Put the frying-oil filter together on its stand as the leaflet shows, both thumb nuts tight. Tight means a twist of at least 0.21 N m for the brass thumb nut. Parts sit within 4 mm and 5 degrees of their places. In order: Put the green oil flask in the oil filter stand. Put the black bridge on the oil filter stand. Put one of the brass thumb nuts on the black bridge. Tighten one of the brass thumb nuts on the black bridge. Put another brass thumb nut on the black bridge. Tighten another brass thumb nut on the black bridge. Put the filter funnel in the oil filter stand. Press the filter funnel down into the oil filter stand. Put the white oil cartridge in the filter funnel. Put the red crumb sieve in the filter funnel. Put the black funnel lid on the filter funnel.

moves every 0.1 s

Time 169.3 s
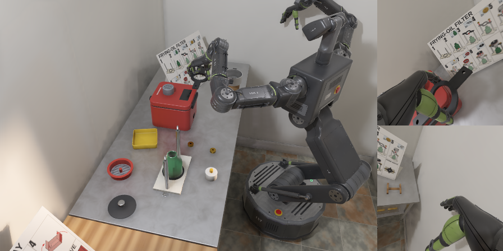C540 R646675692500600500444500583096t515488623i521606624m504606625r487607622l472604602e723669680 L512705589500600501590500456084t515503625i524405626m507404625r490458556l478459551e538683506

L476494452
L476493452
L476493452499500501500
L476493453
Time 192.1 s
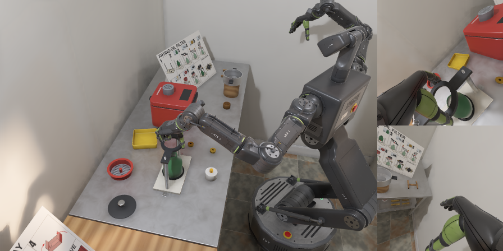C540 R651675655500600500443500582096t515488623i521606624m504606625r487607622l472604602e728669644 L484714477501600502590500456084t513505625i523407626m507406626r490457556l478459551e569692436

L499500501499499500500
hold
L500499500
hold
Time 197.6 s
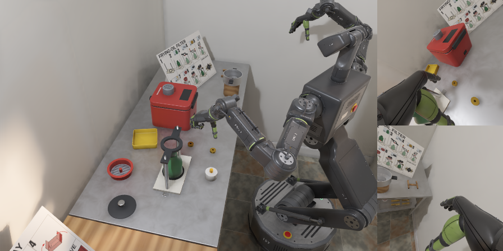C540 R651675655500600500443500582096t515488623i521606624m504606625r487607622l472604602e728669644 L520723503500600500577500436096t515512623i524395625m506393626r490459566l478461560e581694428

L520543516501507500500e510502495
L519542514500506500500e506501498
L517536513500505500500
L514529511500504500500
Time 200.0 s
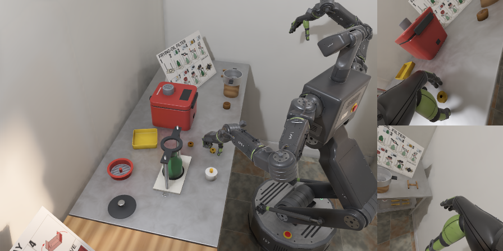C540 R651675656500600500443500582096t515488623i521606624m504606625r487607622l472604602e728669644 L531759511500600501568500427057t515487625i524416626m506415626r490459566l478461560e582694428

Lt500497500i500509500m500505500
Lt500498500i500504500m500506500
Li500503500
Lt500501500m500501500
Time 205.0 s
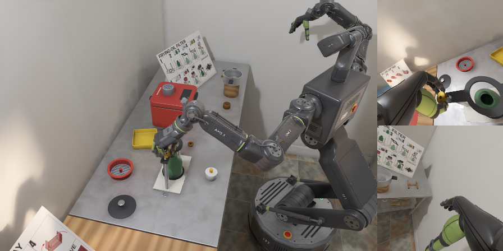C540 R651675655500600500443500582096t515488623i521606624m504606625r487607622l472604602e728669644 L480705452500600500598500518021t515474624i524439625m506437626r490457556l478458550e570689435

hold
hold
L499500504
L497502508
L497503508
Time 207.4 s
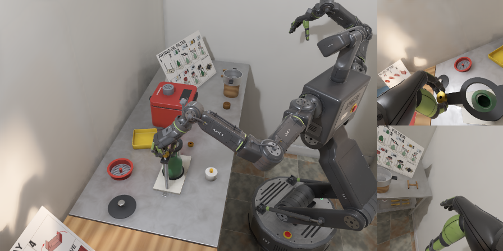C540 R651675655500600500443500582096t515488623i521606624m504606625r487607622l472604602e728669644 L479708455500600500598500518021t515474624i524439625m506437626r490457556l478458550e569688435

L499501500
L500501499
Lt501484496
L501501500t501482495i499507498m500509496
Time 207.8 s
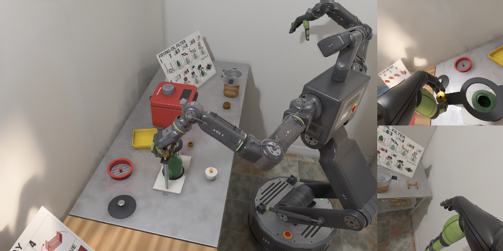C540 R651675656500600500443500582096t515488623i521606624m504606625r487607622l472604602e728669644 L479708454500600500598500518021t515474624i524439625m506437626r490457556l478458550e569688435

L501501501t502480494i499508498m500510496
L501501502
L500501502i498508497
L499501501m500511496
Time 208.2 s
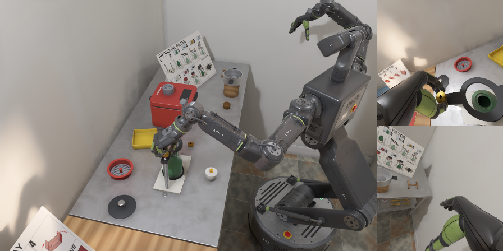C540 R651675655500600500443500582096t515488623i521606624m504606625r487607622l472604602e728669644 L479708455500600500598500518020t515474624i524439625m506437625r490457556l478458550e569688435

L499501501
L499501500
L499501499
L500501499
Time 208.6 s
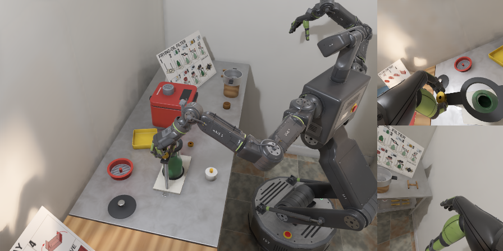C540 R651675655500600500443500582096t515488623i521606624m504606625r487607622l472604602e728669644 L479709454500600500598500518020t515473624i523440625m506437626r490457556l478458550e569688435

L502499500t501487497i499504499m500508497
L502499501
L501500502t500487497
hold
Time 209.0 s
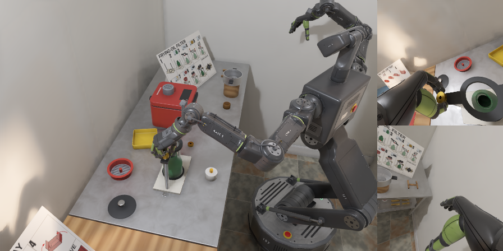C540 R651675655500600500443500582096t515488623i521606624m504606625r487607622l472604602e728669644 L479709454500600500598500518021t515474624i523439625m507437626r490457556l478458550e570688435

hold
hold
L501500501
L501502501
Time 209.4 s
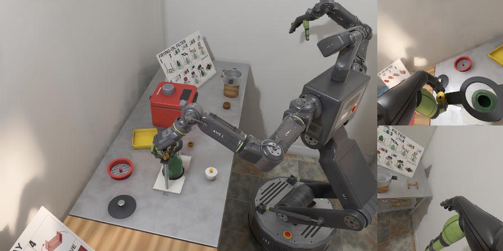C540 R651675655500600500443500582096t515488623i521606624m504606625r487607622l472604602e728669644 L479710454500600500598500518021t515474624i523439625m507437626r490457556l478458550e570688435

L500503501
L500502501
L501501501
L501502501
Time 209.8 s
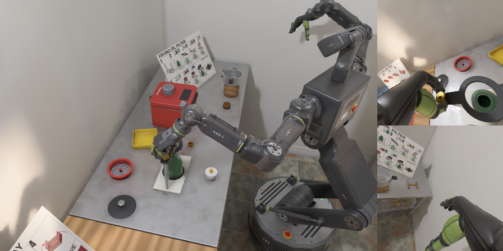C540 R651675655500600500443500582096t515488623i521606624m504606625r487607622l472604602e728669644 L479711454500600500598500518021t515474624i523440625m507437626r490457556l478458550e570688435

L501502501t501485496m499509496
L501499501t501483495i500505498m499510496
hold
L500499501
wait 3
Lt501492498i499503499m500505498
Lt500499500i500500501m500501500
L501499501t500502500i500498500m500498500
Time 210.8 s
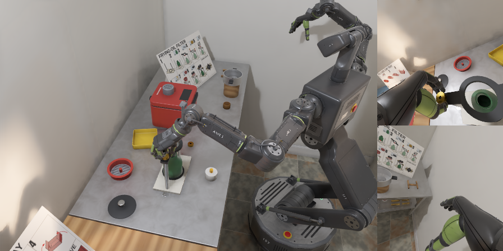C540 R651675655500600500443500582096t515488623i521606624m504606625r487607622l472604602e728669644 L479711454500600500598500518022t515475624i524439625m506436626r490457556l478458550e570688435

Lt500504500i500496500m500496500
Lt500506500i500490500m500491500r500501502l500501501
Li500490500r500503503l501502505
Lt500501500r500502506l500501504
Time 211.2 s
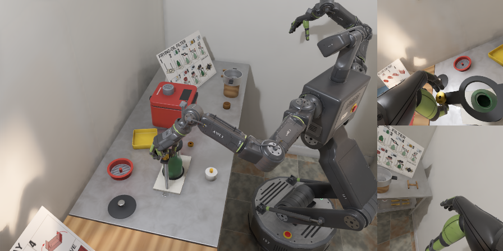C540 R651675655500600500443500582096t515488623i521606624m504606625r487607622l472604602e728669644 L479711455500600500598500518037t515480624i524429625m506427626r490459558l478460553e570688435

Li500498500m500499499r500501504l501502504
L501499500l501501504
L501500499r500500502l501501504
L499501499r500500502
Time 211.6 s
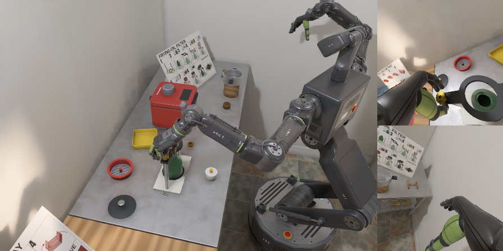C540 R651675655500600500443500582096t515488623i521606624m504606625r487607622l472604602e728669644 L479711454500600500598500518036t515479624i524428625m506427625r490460563l479461558e570688435

L496500499r500500502
L493499496r500500502l500500501
L492498490r500500502
L490499488r500500502
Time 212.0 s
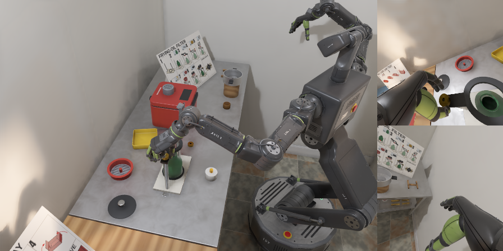C540 R651675656500600500443500582096t515488623i521606624m504606625r487607622l472604602e728669644 L476711451500600500598500518043t516486625i524428625m506427625r490460565l479461559e569688436

L486500490t499493499
L483500498t499489499
L483499508t502487499
L488499516t505487499
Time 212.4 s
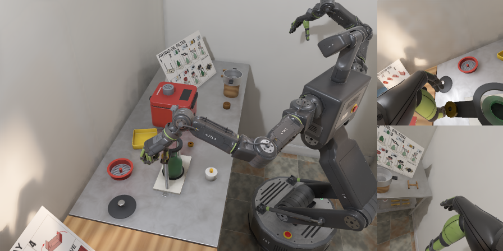C540 R651675655500600501443499582096t515488623i521606624m504606625r487607622l472604602e728669644 L470711449500600500598500518037t507479623i524428625m506427625r490460566l479461560e564688439

L496498522t509490500
L505499523t511496501
L513499517t511504502
L517500506t507509502
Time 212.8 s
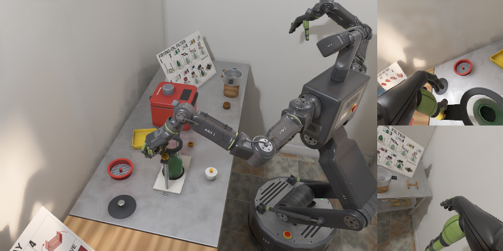C540 R651676656500600500444500583096t515488623i521606624m504606625r487607622l472604602e728670644 L472711457500600500598500517028t519471624i524428625m506427625r490460566l479461560e564688440

L517499496t502508501
L512499488t497507501
L505499484t494506500
L498500483t491503500
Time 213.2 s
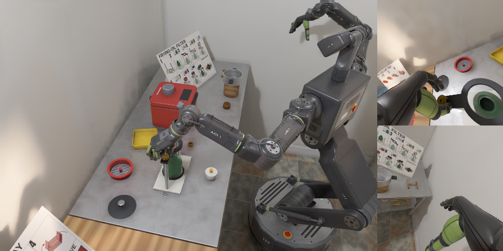C540 R651675656500600500444500583096t515488623i521606624m504606625r487607622l472604602e728669644 L476711453500600500598500518041t522484625i524428625m506427625r490460566l479461560e569688436

L490500484t490499499
L484499492t491493499
L482499502t495489499
L485500511t500489499
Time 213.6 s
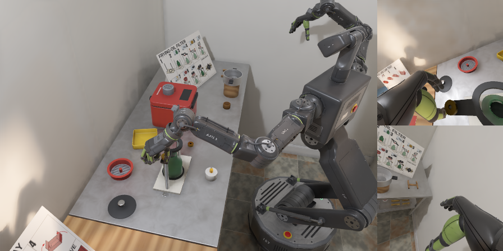C540 R651675655500600501443499582096t515488623i521606624m504606625r487607622l472604602e728669644 L471711449500600500598500518041t507483624i524428625m506427625r490460566l479461560e565688438

L491499518t504489500
L500498521t509492500
L508498522t511496501
L514499515t511505502
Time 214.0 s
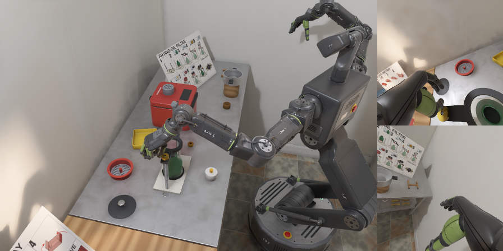C540 R650675655500600500443500582096t515488623i521606624m504606625r487607622l472604602e728670644 L471711456500600500599500517021t512464621i524428625m506427625r490460566l479461560e564688440

L518500505t510513504
L517500493t506515503
L511500485t502515503
L502500482t498511501
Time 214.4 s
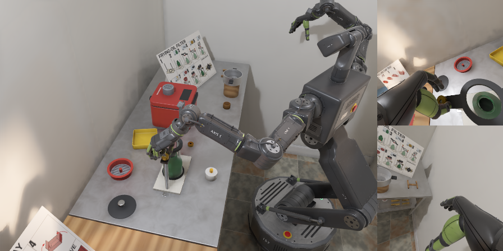C540 R651675656500600500444500583096t515488623i521606624m504606625r487607622l472604602e728669644 L477711454500600500598500518038t524481625i524428625m506427625r490460566l479461560e569687436

L494500483t495506500
L488500489t494501500
L483500497t493494500
L483499505t493488499
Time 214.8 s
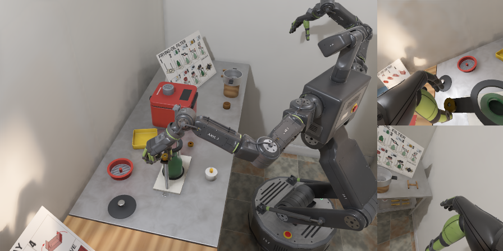C540 R651675655500600500443499582096t515488623i521606624m504606625r487607622l472604602e728669644 L473711449500600500598500518053t513496625i524428625m506427625r490460566l479461560e566688438

L486499513t497481499
L492499519t504478499
L500499522t511479500
L508499522t515483500
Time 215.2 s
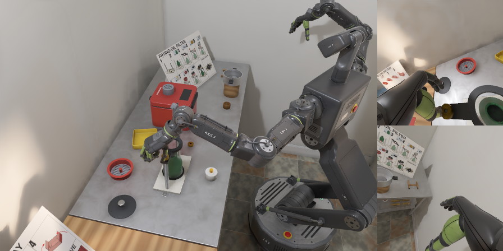C540 R650675655500600501443499582096t515488623i521606624m504606625r487607622l472604602e728669644 L471711452500600499598500518032t498475622i524428625m506427625r490460566l479461560e564688439

L514499516t517490500
L515498510t521496502e510504491
L512498504t522504503e509504493
L507497499t522512505
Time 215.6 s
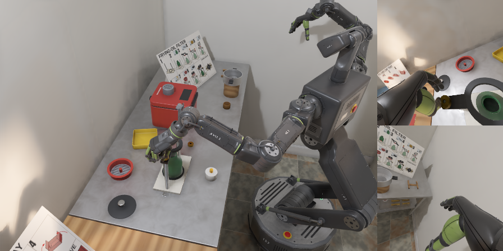C540 R650675655500600501443499582096t515488623i521606624m504606625r487607622l472604602e728670644 L476712451500600499598501518016t506459619i524428625m506427625r490460566l479461560e568688436

L501498495t523518505
L493498497t522521504
L486499501t521521503
L486500506t518518501
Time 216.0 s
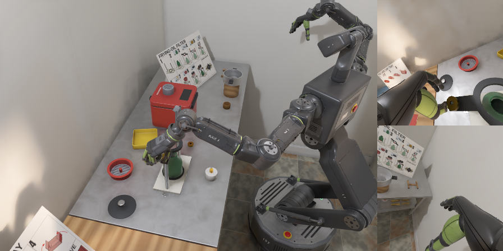C540 R651675655500600501443499582096t515488623i521606624m504606625r487607622l472604602e729670644 L473711447500600500598500518035t517478624i524428625m506427625r490460566l479461560e567688437

Lt517513500
Lt516508500
Lt515506500
hold
L499498507t514504500
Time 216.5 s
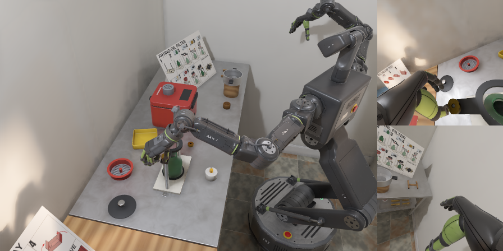C540 R651675655500600501443499582096t515488623i521606624m504606625r487607622l472604602e728670644 L472711447500600500598500518040t518482624i524428625m506427625r490460566l479461560e566688438

L501495503t513504500
L502492502t512503500
L502488503t510502500
L506488508t508501500
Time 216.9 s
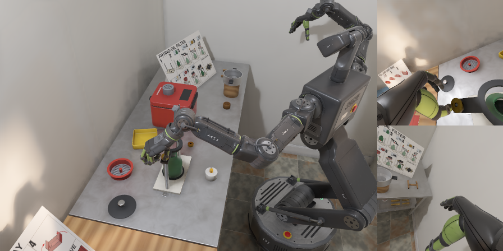C540 R651675655500600500444500583096t515488623i521606624m504606625r487607622l472604602e729670644 L473708446500600499598500517040t522483625i524428625m506427625r490460566l479461560e566688438

L511492515t506500500
L515496520t505499500
L516498521t501497500
L512503515t491496499
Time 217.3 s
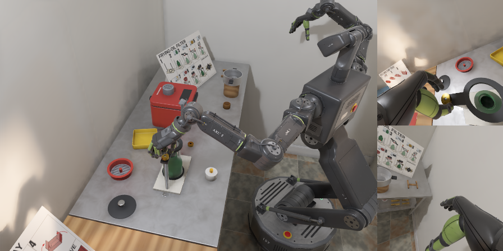C540 R651675656500600500444500583096t515488623i521606624m504606625r487607622l472604602e729669644 L479707454499600499598501517039t525482625i524428625m506427625r490460566l479461560e569688436

L506508506t490496499
L501510501t492497499
L500509500
L500505501
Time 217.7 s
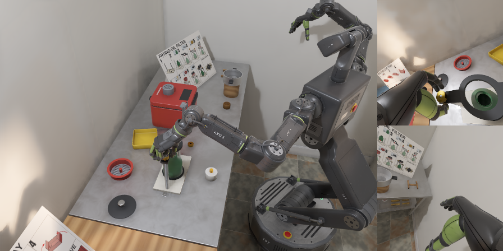C540 R651675655500600500443500582096t515488623i521606624m504606625r487607622l472604602e728669644 L479712454500600500598500518036t515479624i524428625m506427625r490460566l479461560e571688434

L501501502
hold
hold
hold
L497497500
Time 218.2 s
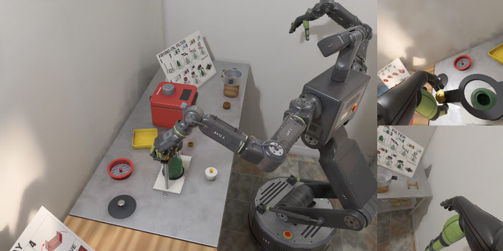C540 R651675655500600500443500582096t515488623i521606624m504606625r487607622l472604602e728669644 L480712454500600500598500518036t515479624i524428625m506427625r490460566l479461560e571688434

L494496498
L492497492
L490498487
L487498489t500497500
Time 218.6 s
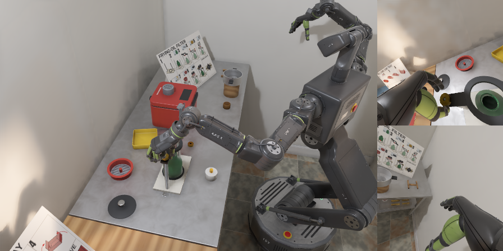C540 R651675656500600500443500582096t515488623i521606624m504606625r487607622l472604602e728669644 L476711451500600500598500518042t515485625i524428625m506427625r490460566l479461560e569688436

L483499494t500493500
L482499503t501490499
L485499513t503489499
L492499520t506490499
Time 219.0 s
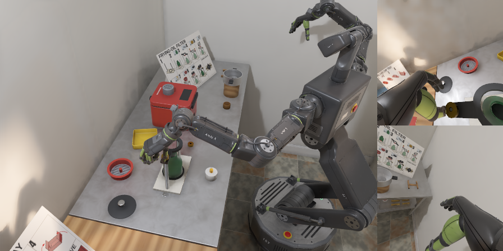C540 R651675655500600501443499582096t515488623i521606624m504606625r487607622l472604602e728669644 L470711449500600500598500518036t508479624i524428625m506427625r490460566l479461560e564688440

L500499523t509494500
L509499520t510501501
L516499511t508506502
L518499500t502506501
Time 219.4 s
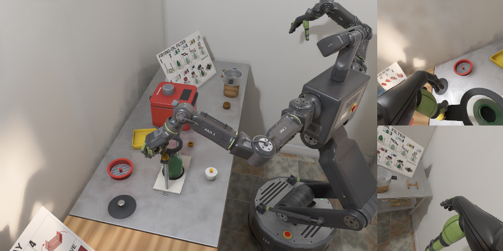C540 R651676656500600500444500583096t515488623i521606624m504606625r487607622l472604602e728669644 L472711457500600500598500517030t519473623i524428625m506427625r490460566l479461560e565688439

L516499492t498506501
L509499486t496505500
L502499483t493504500
L494499482t491501500
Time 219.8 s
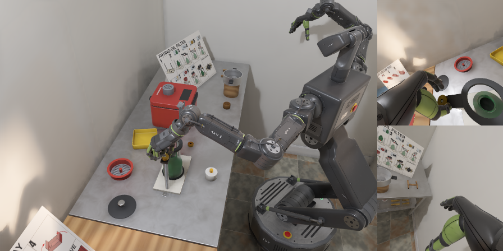C540 R651676656500600500444500583096t515488623i521606624m504606625r487607622l472604602e728669644 L477711453500600500598500518041t521483625i524428625m506427625r490460566l479461560e569687436

L487499486t491496500
L482500496t494492499
L481500506t498490499
L487499515t502492499
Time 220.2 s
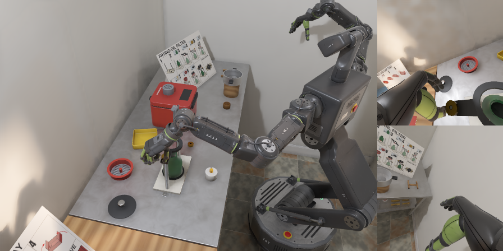C540 R651675655500600501443499582096t515488623i521606624m504606625r487607622l472604602e728669644 L471712449500600500598500518039t508481624i524428625m506427625r490460566l479461560e565688439

L495498521t505494500
L504498522t508497501
L512498519t509503502
L518499509t509508502e511502490
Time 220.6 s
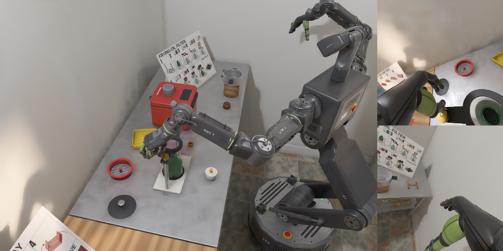C540 R650675656500600500443500582096t515488623i521606624m504606625r487607622l472604602e728669644 L471711456500600500598500517026t514469623i524428625m506427625r490460566l479461560e564688440

L520500499t505510502
L515499488t501510501
L508499483t499507501
L499499482t497504500
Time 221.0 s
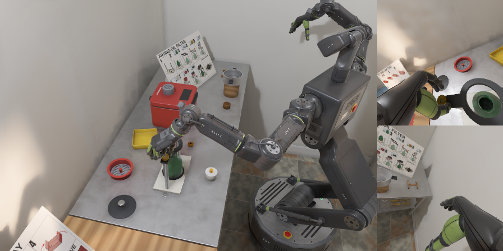C540 R651675656500600500444500583096t515488623i521606624m504606625r487607622l472604602e728669644 L477711453500600500598500518039t521482625i524428625m506427625r490460566l479461560e569688435

L491499484t495500500
L484499492t496497499
L480499501t497493499
L481499511t499490499
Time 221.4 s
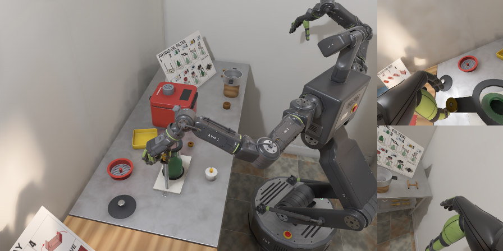C540 R651675655500600500443499582096t515488623i521606624m504606625r487607622l472604602e728669644 L472711448500600500598500518045t511487625i524428625m506427625r490460566l479461560e566688438

L486499519t503489499
L496499525t507490500
L506499526t509496501
L517499519t509502501
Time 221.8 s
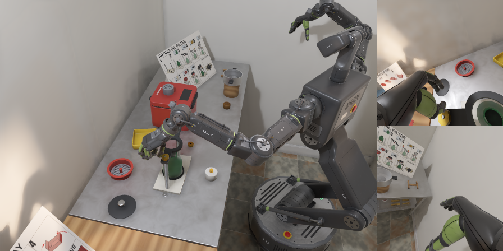C540 R650675655500600500443500582096t515488623i521606624m504606625r487607622l472604602e728670644 L469711456500600500598500517030t514473623i524428625m506427625r490460566l479461560e562688441

L523498507t503504501
L523498494t499504500
L520500485t498504500
L511501489t498503500
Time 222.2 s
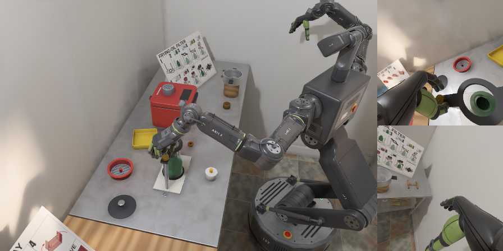C540 R651675655500600500444500583096t515488623i521606624m504606625r487607622l472604602e728669644 L479711455500600499598500518035t516477624i524428625m506427625r490460566l479461560e570687435

L503500497
L500500502
hold
hold
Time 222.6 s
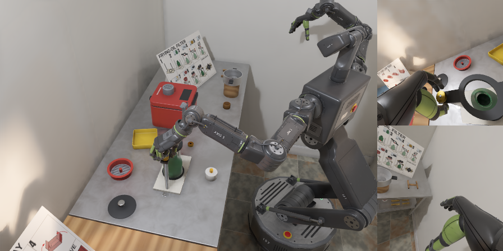C540 R651675655500600500443500582096t515488623i521606624m504606625r487607622l472604602e728669644 L479712454500600500598500518036t515479624i524428625m506427625r490460566l479461560e572687434

hold
Lt500489500i500510500m500511500
Lt500493499i499503500m500503500r500500499
Lt500497500i500503500m500502500r500501500
Lt500496499i500503499m500502499r500501500
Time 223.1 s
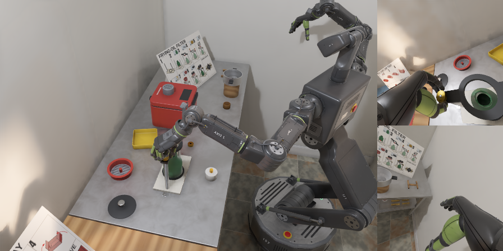C540 R651675655500600500443500582096t515488623i521606624m504606625r487607622l472604602e728669644 L480712454500600500598500518026t515474624i524433625m506432625r490460566l479461559e571687434

Lt501483496i499510498m500509498r500500498l500499498
Lt503471490i498515496m500515495r500500497l501500497
Lt503476492i498512497m500511496r500500497l501499497
Lm500511496r500500497l501499497
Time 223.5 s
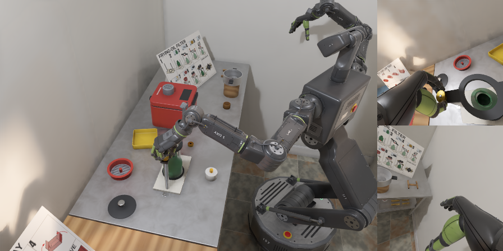C540 R651675655500600500443500582096t515488623i521606624m504606625r487607622l472604602e728669644 L480712454500600500598500518021t515471624i524436625m506434625r490460563l479460556e572687434

Lr500500497
Lr500500497l500500498
L500498500500507500500r500500497l500500498
L500498500500518500500e503505498
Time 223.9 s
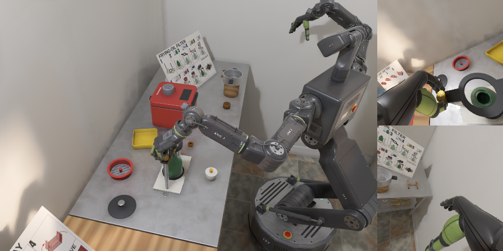C540 R651675655500600500443500582096t515488623i521606624m504606625r487607622l472604602e728669644 L480712454500600500600500510021t516471624i524436625m506435625r490460559l479460554e572687434

L501498501500527500500t502478493r500499498l500499498
L500498501500533500500
L500499501500535500500t500479493i498510497m500509497r500499498l500499498
L501498501500536501500t500478492i498511496m500509496r500499499
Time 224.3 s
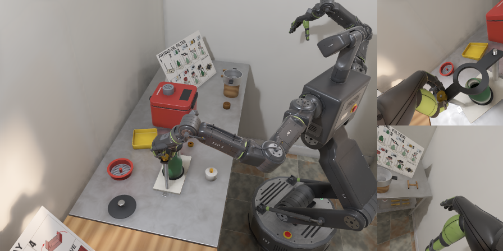C540 R651675655500600500443499582096t515488623i521606624m504606625r487607622l472604602e728669644 L480712454500600500592500462021t517472624i524436625m506435625r490459557l478459551e571689434

L501498501499535501500t500475491i498512496m500510496l500499499
L500499502499533500500t501473490i498514495m500512495r499498499
L500499502500525500500t501471489i498515495m499513495
L500498502500512500500i498514495
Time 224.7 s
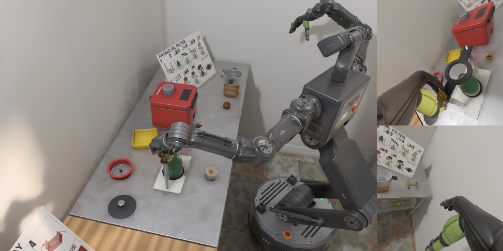C540 R651675655500600500443499582096t515488623i521606624m504606625r487607622l472604602e728670644 L480712454500600501569501427020t517472624i524437625m505436625r490457556l478458551e563689440

hold
Lt500472489i498512496m501511495
hold
L500499501499504500500t500474490
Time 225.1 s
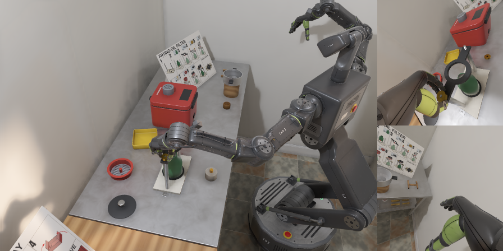C540 R651675655500600500443500582096t515488623i521606624m504606625r487607622l472604602e728670644 L480712454500600500567500426020t516471624i524437625m506435625r490457556l478458551e562689441

L500499501499511500500
L500499501499515500500
L499499501499517500500t499474490i498511496
L499498501499518500500
